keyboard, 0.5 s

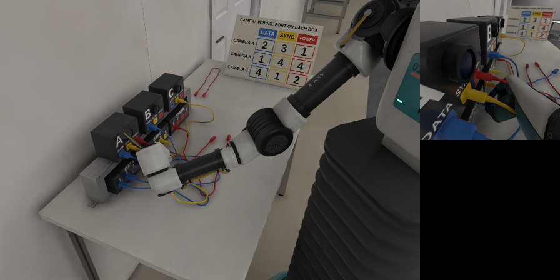R -206 686 753, -50 83 26, 45 -1 89, 0, tips 11 38 123, 15 60 126, 7 45 63, -10 43 56, -22 41 51. Base. Camera 722, 0 62 79, 100 -1 0

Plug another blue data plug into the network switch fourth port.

> d1 f1 z13 thumb -4 -47 21 index -10 48 23 middle -1 -1 9 ring 0 -3 9 little -1 -1 5
